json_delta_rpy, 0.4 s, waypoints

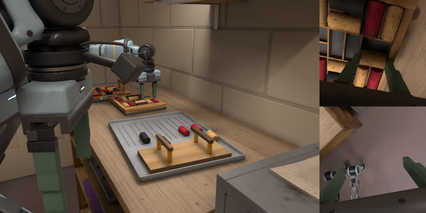R 403 -364 192, 0 0 -100, 0 -100 0, 110. L 483 546 41, 0 0 -100, 90 43 0, 48. Base. Camera 509 -666 369, 2 95 -30, 100 -3 -2

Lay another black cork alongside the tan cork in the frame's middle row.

{"left": {"position": {"x": 0.0, "y": 0.0, "z": 2.0}, "rotation": {"roll": 0.4, "pitch": 0.2, "yaw": -0.5}, "grip": 0.55}, "base": {"forward": -0.1, "left": 0.0, "turn_left": 0.0}}
